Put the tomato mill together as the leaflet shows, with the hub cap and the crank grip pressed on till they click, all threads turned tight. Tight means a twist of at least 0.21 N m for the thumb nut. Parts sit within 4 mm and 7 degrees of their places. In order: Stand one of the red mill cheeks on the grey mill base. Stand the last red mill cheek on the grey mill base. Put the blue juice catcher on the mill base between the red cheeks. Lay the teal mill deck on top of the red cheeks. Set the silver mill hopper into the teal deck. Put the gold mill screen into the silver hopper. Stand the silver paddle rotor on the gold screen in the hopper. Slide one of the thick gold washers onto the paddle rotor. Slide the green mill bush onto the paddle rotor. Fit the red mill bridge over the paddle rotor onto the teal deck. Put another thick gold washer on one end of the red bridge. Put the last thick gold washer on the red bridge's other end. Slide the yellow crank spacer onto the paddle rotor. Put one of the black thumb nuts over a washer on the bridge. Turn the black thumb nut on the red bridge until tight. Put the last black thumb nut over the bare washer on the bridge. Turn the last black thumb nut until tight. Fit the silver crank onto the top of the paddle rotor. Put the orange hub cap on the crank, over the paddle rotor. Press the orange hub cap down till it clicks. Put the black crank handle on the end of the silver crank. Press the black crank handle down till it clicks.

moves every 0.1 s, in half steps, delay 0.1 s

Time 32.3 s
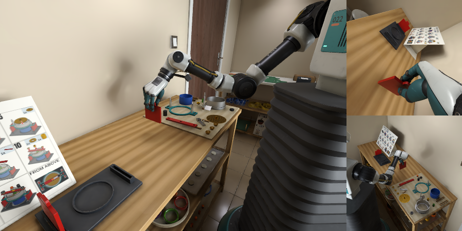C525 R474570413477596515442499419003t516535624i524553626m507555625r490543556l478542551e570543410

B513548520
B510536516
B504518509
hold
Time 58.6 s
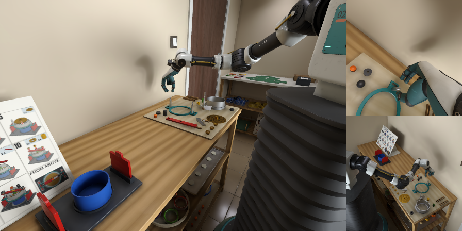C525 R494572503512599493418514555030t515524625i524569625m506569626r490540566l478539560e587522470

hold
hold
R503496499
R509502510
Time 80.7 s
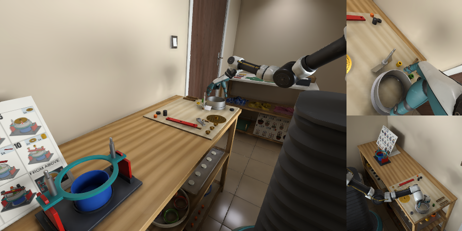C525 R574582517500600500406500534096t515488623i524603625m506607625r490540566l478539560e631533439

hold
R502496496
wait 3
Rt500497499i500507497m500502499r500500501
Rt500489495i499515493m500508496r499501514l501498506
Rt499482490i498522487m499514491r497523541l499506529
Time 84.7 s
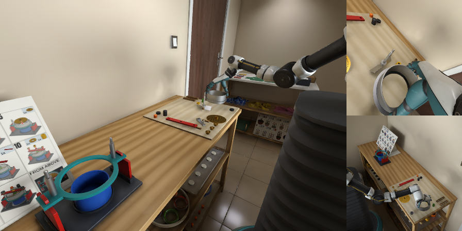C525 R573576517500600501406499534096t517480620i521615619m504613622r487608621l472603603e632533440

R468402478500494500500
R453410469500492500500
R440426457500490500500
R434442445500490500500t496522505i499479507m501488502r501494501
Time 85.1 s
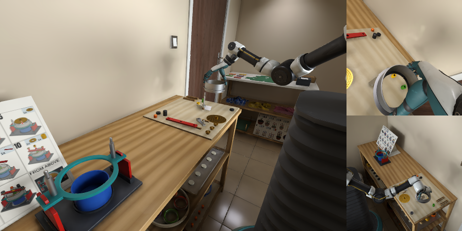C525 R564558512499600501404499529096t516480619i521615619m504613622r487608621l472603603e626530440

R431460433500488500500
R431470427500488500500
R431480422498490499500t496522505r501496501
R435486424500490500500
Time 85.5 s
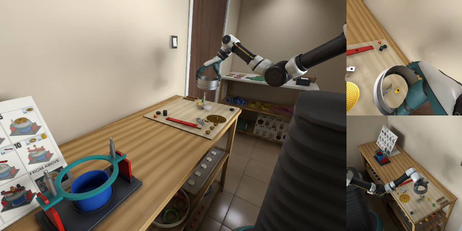C525 R550552498500600500402500521096t515480619i521615620m504613622r488608621l472603603e616532434

R446492433499492502500
R461494448499494502500
R480494472500496500500
hold
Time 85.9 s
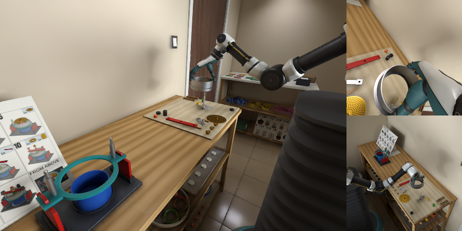C525 R541552487499600500401499516096t515480619i521615620m504613622r488608621l472603603e609535428

hold
Rt497521505r501495502
hold
hold
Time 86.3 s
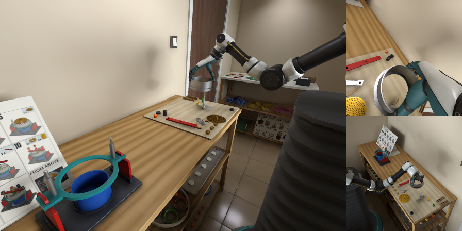C525 R541552487499600500401499516096t514480619i521615620m504613622r488608621l472603603e609534428

Ri498478506r501493502 B499504502
B496514510
B493528520
Rt498521505i498480506 B489539529
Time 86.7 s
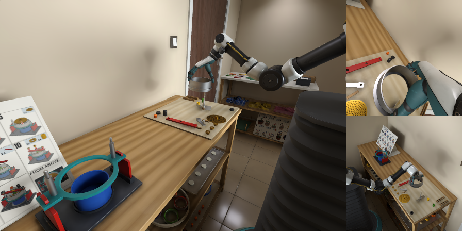C525 R535552481499600499401499513096t514479619i521614620m504612623r488607622l472603603e604534422

B487545533
B487544532
B490536526
B494523518
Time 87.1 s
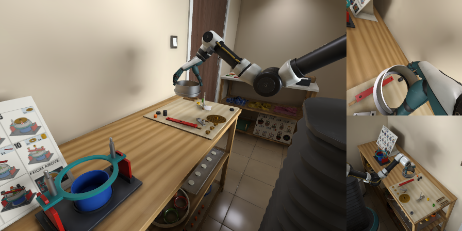C525 R514551453500600501400500504096t515479619i521614620m504612623r488607622l472603603e590535403

B498511509
B498511509
B497523517
Rt498520505i498479506 B495538527
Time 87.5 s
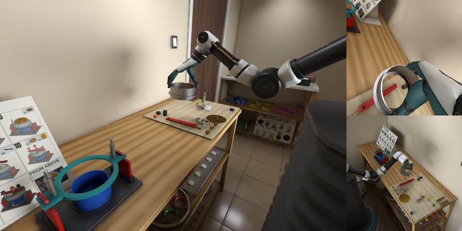C525 R509553448499600499400499501096t515479619i521614620m504612623r488607622l472603603e585534397

B494547533
B493548533
B494541528
B496528519
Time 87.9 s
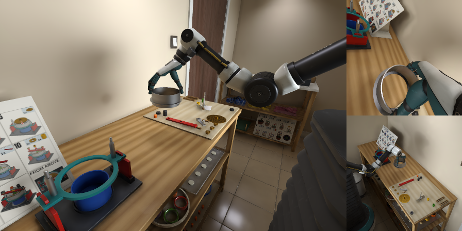C525 R486551412500600501400500491096t515479619i521614620m504612623r488607622l472603603e570535375

B499512509
Rt497519504 B500510508
B500522517
B499539527
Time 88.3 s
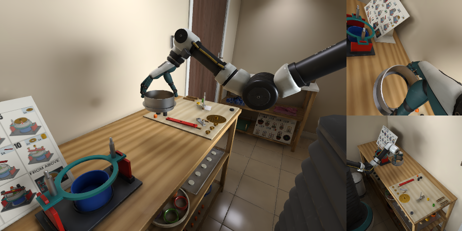C525 R483553410499600499401499488096t515479619i521614620m504612623r488607622l472603603e565534369

B499549533
B500550534
B500542529
B500528519
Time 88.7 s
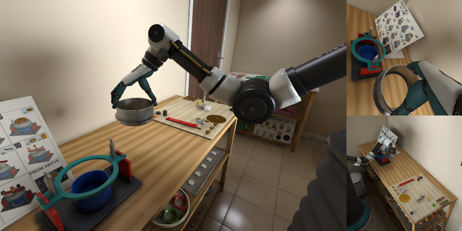C525 R463551374500600501402500479096t515479619i521614620m504612623r488607622l472603603e549534346

hold
hold
hold
hold
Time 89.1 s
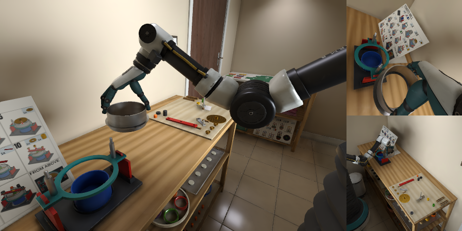C525 R463552374499600500402499478096t515479619i521614620m504612623r488607622l472603603e548534344

hold
Rt496518504i499478506m502488502r501493502
hold
hold
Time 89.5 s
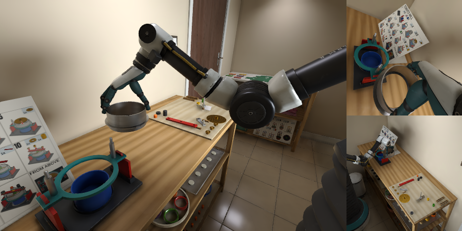C525 R462551372499600500403499478096t515479619i521614620m504612623r488607622l472603603e548534343

hold
hold
R496476483500498500500
R487460464500496500500
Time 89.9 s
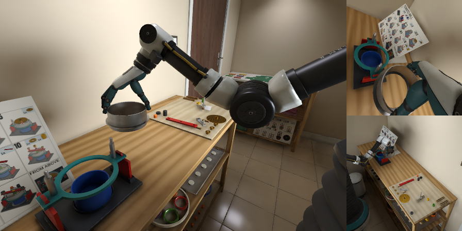C525 R462551372500600500403499477096t515479619i521614620m505612623r488607622l472603603e547534343

R474460439498492499500
R465478420498490499500
R460490411498490499500
R460498411498490499500
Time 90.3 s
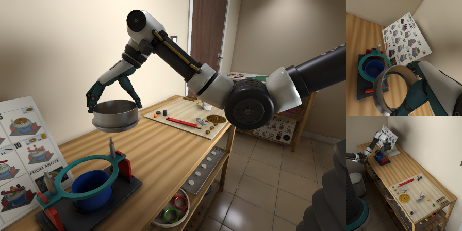C525 R455546358500600498404500471096t515479619i521614620m505612623r488607622l472603603e540531334

R462504412496488498500
R463508410496488498500
R466508418498490499500
R472512429500490500500
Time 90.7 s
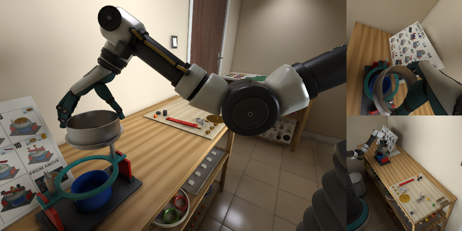C525 R447548340502600496407500464096t515479619i521614620m505612623r488607622l472603603e535528322

R480522450
R490528472500498500500
R498520488
Ri498477506m500488502r502492502
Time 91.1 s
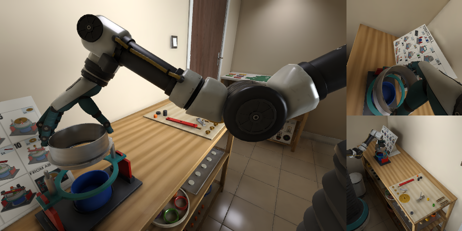C525 R444554333502600496408500461096t515479619i521614620m505612623r488607622l472603603e534528318

R501496498499498502500
hold
R502494496500500500500
hold
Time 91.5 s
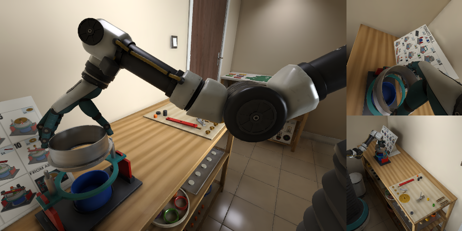C525 R443554333502600496408500461096t515479619i521613620m504612623r488607622l472603603e534528318

hold
R501522498502500501500
R501550498506500502500
R502562496506500502500
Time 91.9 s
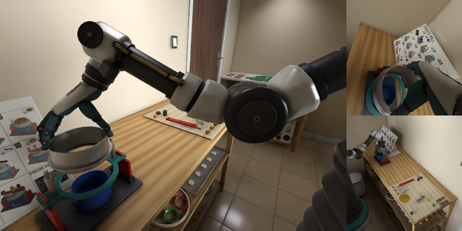C525 R443559333501600497408500461096t515479619i521613620m504612623r488607622l472603603e535529318

R501554498506500502500
R501536498
R502522496
R502512496502500501500
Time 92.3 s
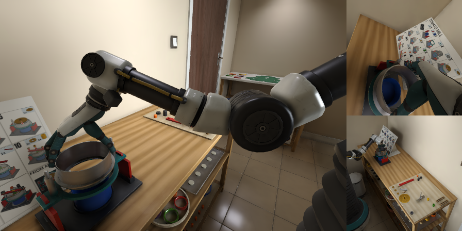C525 R443568333500600500408500461096t515479619i521613620m504612623r488607622l472603603e537532317

R502514496
R501512498
R501512498
hold
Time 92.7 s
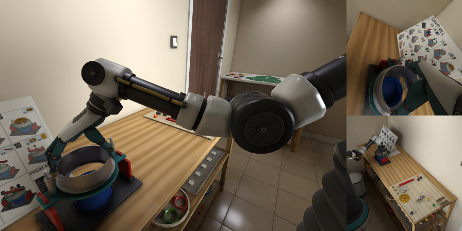C525 R443572333500600500408500461096t515479619i521613620m504612623r488607622l472603603e537532317

hold
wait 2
R502498496t497514504i499483506m501491502r501494501
R502500496t499504501i499494502m500497500r500498500
Rt500499499i500501499m500501499r500501499
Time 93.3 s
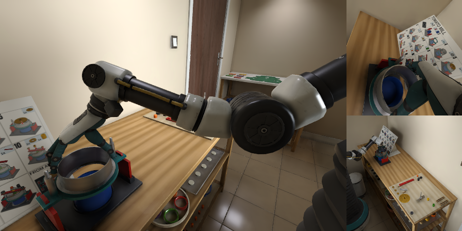C525 R443573333500600500408501461096t515479619i521614620m504612623r488607622l472603603e537533316

Rt500497498i500503498m500503498r500503498l500503498
Rt500496497i500504497m500505497r500505497l500504497
R501492498t504490492i500511491m500512490r500518488l500515488
R503478499t498492494i500508494m500510493r500515490
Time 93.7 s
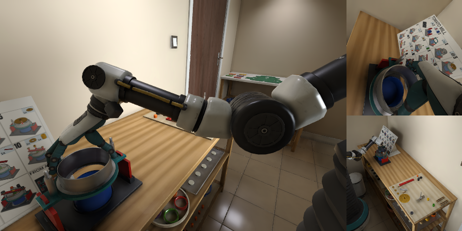C525 R443573333500600500408500461096t517472615i521620615m504619618r488615617l472607600e537533316

R503462499t498497496i500504496m500506495l499511491
R502454496t498501500l499505496
R502458496i500499501l499504496
R501474498t500501501
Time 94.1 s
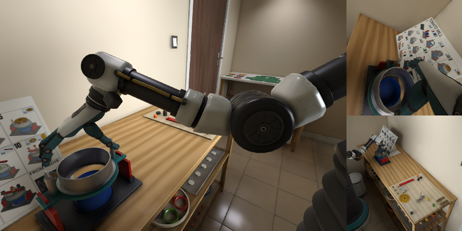C525 R443566333500600500408500461096t515469611i521624612m504625613r488625610l472618592e536531316

hold
R501496498
hold
hold
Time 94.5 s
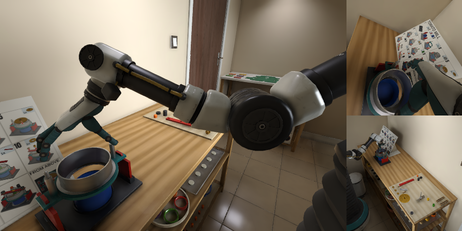C525 R443564333500600500408501461096t515470612i521624613m504625613r488625610l471621589e536531316

Rt500502502i500498502m500499501r500499501
Rt500507505i501492506m501495504r499476507l500493506
Rt501512508i502487509m502488508r500436497l503458518
Rt501514509i502483510m502485510r502424470l507427500
Rt501512506i502489506m501487508r503446454l508431466
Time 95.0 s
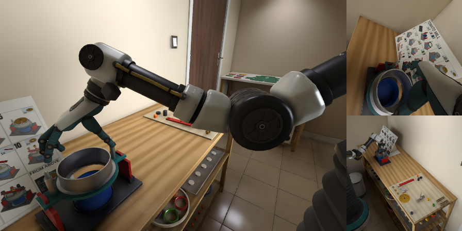C525 R443564333500600500408501461096t516481620i523611622m506614621r488561606l474576606e536531316

Rt500507503l505463457
Rt499503501r501496485l501492471
Rl500500493
Rr500500498l500500498
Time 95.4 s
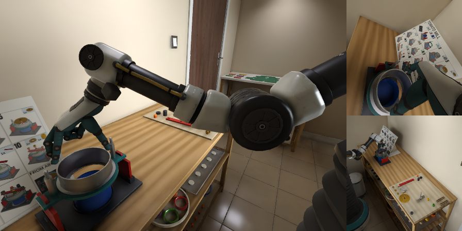C525 R443564333500600500408501461096t515488623i524605625m506606625r490540570l478539562e536531316

Rr500500498l501500498
Rr500500498
Rr500500498
Rr500500498l500500499
Rt500502501i500498501m500499500r500500498
R504478500500502500500t500516502i500488501m500488500
R507450503t500516501r500500499
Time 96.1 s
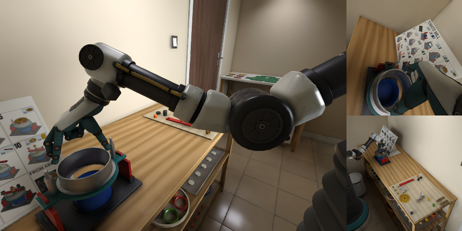C525 R443563333501600500408501461095t515491624i524600626m506603625r490540567l479539560e536531316

R519430517500508500500t500512501i500490500m500488500
R538428538500518500500t500505500i500491499m500488500
R557450559500528500500i500490499m500488500
R569482573500532500500t500501498i500490500m500488500
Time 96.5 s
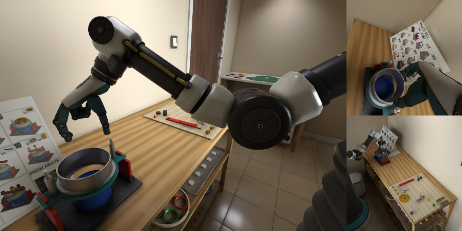C525 R450550341500600500404500472066t515505625i524585625m506586625r490540567l479539560e538533319

R574508580500534500500t500507499i500488500m500488500
R573518579500534500500t500510500i500488500m500488500
R572518577501534498500t500510500i500495500m500495500
R572518577501534498500t500511500i500496500m500496500
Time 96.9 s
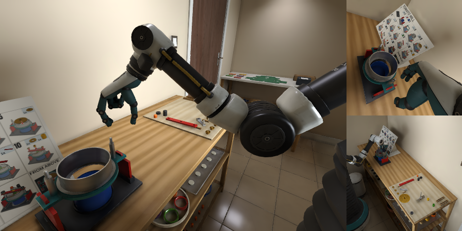C525 R465553358500600500400500497044t515513625i524572625m506572625r490540567l479539560e550543328

R573520577500534500500t500506500i500499500m500499500
R573520577500534500500t500502499i499496499m500496499r500500499
R573518577500534500500t500504500i500499500m500499500
R572518577501534498500t500505499i500498500m500498499
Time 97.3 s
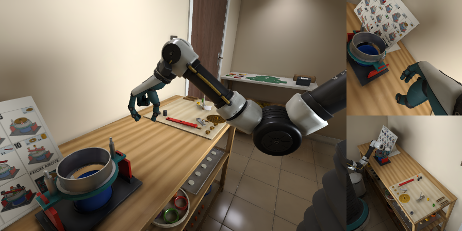C525 R481558374500600500402500521035t515520624i523570625m506570625r490540566l479539560e565549339

R573520577501534498500t500510499i500496500m500496499r500500497l500501498
R571520578500534500500t500502500i500499500m500499500r500501500l500501500
R573518579500534500500t500499501i500502500m500502501r500500501l500500501
R573518579500536500500
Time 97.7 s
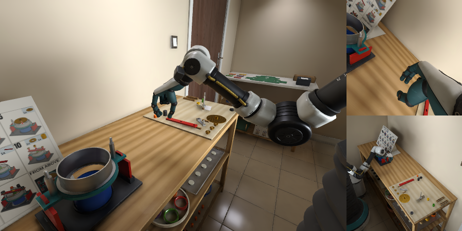C525 R497563393500600499412501548030t515524624i524569625m506569625r490540566l479539560e583550352

R573518577502536501500t500498500
R573518577502534501500
R573518577500534500500
R573520579500534500500
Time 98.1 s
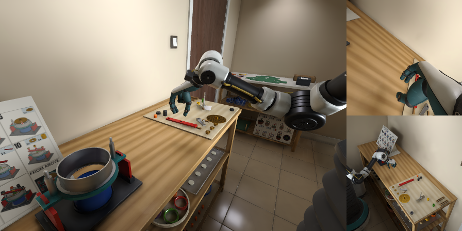C525 R513568410500600499427500568032t515523624i524570625m506570625r490540566l478539560e601544365

R572520577500534500500
R572518577501534498500
R573518579501536498500
R571518578502534501500
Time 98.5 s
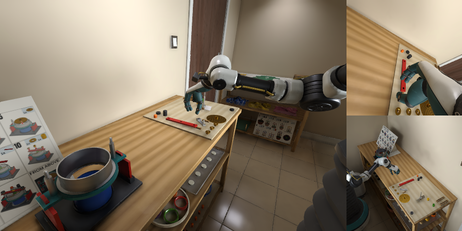C525 R528573427500600499446501584032t515523624i524570625m506570625r490540566l478539560e615533374

R571518578502534501500
R571518578500534500500
R572520577500534500500
R573520577503536499500
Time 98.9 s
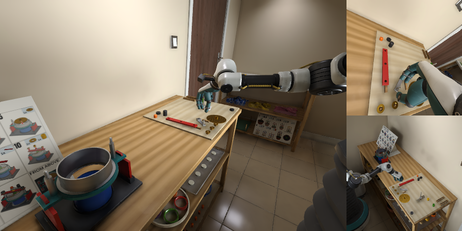C525 R541577442499600499465501594032t515523624i524570625m506570625r490540566l478539560e622523379

R572520577501536498500
R571518578500534500500
R568520575500532500500
R566522570503532499500
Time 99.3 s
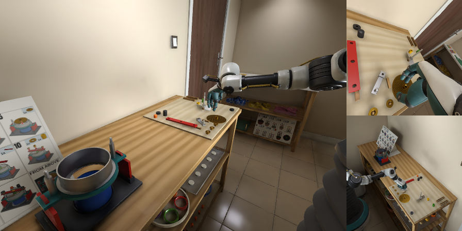C525 R556582458499600499489501599032t515523624i524570625m506570625r490540566l478539560e620522380

R551530553503526499500
R532538531503516499500
R514532513501506498500
hold
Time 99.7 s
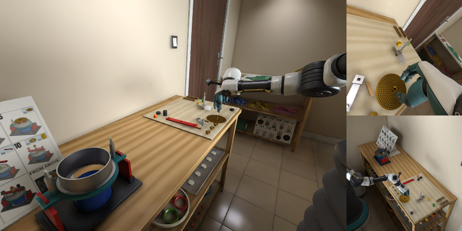C525 R564589467500600500503500600032t515523624i524570625m506570625r490540566l478539560e614528378

hold
R500496496
hold
hold
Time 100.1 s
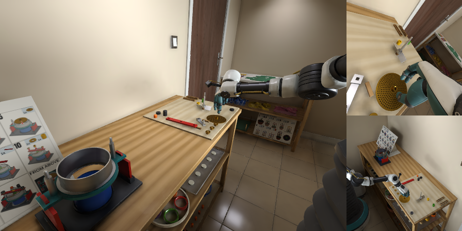C525 R564590467500600500502500600032t515523624i524570625m506570625r490540566l478539560e613528378

R499514497
R496532498
R497538497
R497528497
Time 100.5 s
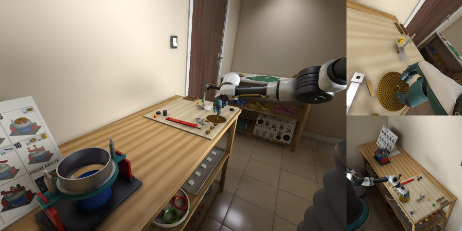C525 R563595467500600500502500600032t515523624i524570625m506570625r490540566l478539560e609531376

R500522496
R502518496t500505500i500496500m500495500
R502510496
Ri500496500m500495500
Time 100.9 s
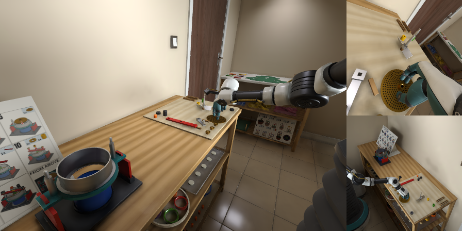C525 R563600467500600500502500600024t515527624i524567625m506566625r490540566l478539560e606534374

Rt500504500i500496500m500495500
Ri500496500m500495500
R501496498500502500500t500504500i500496500m500495500
Rt500504500i500496500m500495500
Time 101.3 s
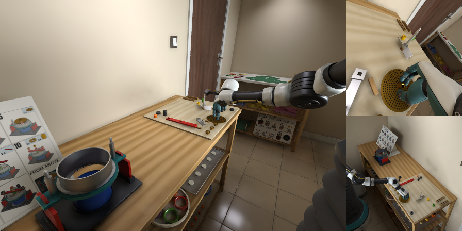C525 R564600467500600500503500600016t515531624i524563625m506561626r490540566l478539560e606534374

Rt500504500i500496500m500495500
R500496496t500499500i500495500m500497500
Ri500495500m500500499
Ri500495500
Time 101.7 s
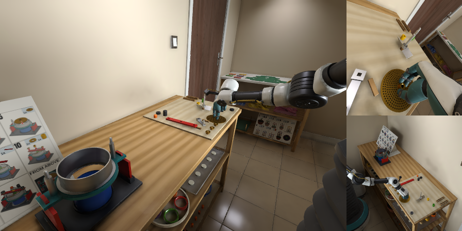C525 R563600467500600500503500600013t515530625i524558626m506558626r490540566l478539560e605534374

Rt500506499i500500499m500497499l500500499
R502494496t501513497i499498498m500494498r500500498l500500498
R501478498t501517495i499496498m500492497r500500497l501500497
R501458498t501513496m500494497r500500497
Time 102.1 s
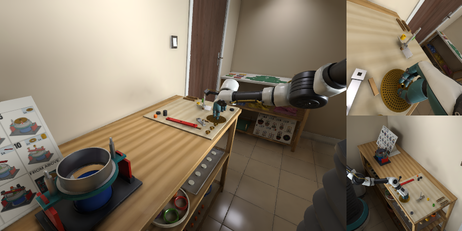C525 R563599467500600500503500600009t516533624i524558625m506557625r490540564l479539558e606533375

R499440497t500510497r500500497l501501497
R500438496r500500497
R500458496t501511497i498494498m500493497r500500497l501500498
Rt501512496r500500497l500500498
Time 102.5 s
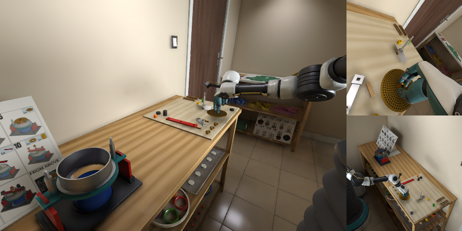C525 R563589467500600500503500600009t515533624i524558625m506557625r490540561l479540555e613528378

R501496498t501513496i498493498l500500498
Rr500501497l500500498
R498492495500498500500m499492497l500501498
R486474483502492501500
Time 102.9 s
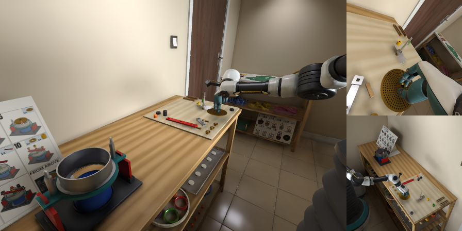C525 R563589467500600500503500600009t515533624i524558626m506557625r490541558l479540552e613528378

R470454469502486501500
R445448450500476500500r499501499l500501499
R428452434498468499500
R419458426500464500500
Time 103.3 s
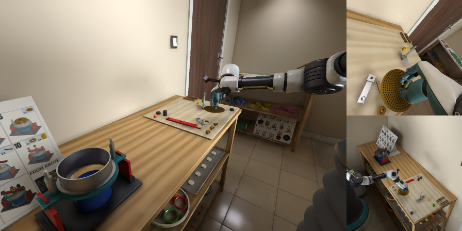C525 R553580458500600500487500599009t515533624i524558626m506556625r490541556l478542551e618524380

R419462426500464500500r500502499
R418464428500464500500
R416462427500462500500
R416462427500462500500
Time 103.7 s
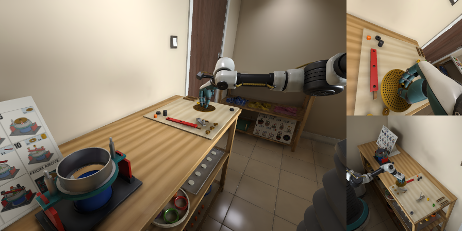C525 R536573443500600501462499592009t515533624i524558626m506556625r490543556l478542551e616527378

R417460425500464500500
R418462428497464501500
R418462428499464502500
R419464426500464500500
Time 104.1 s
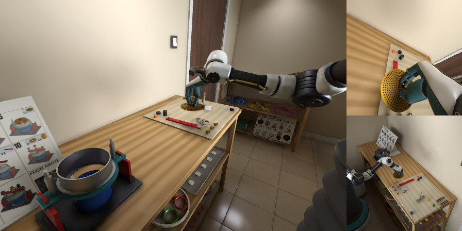C525 R518565428500600501439499579009t515533624i524558626m506556625r490543556l478542551e605535373

R418464423500462500500
R418466421500462500500
R423468421500462500500
R424472419500460500500
